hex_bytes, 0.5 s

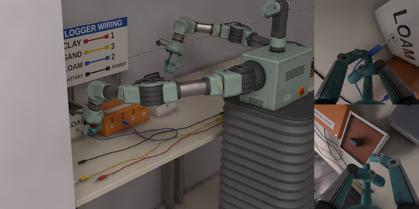R 51 772 2430, -33 88 -33, 62 47 63, 24, tips 0 28 102, 14 8 147, -14 8 147. L -299 921 1983, -26 93 25, -67 -36 65, 14, tips 0 -28 100, 8 1 144, -8 1 144. Base. Camera 1821, 0 37 93, 100 0 0

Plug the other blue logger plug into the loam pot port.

800800800800800800D5D8008008008008008008008008007F888D83C800800800FFF800800800800800800800800800800800800
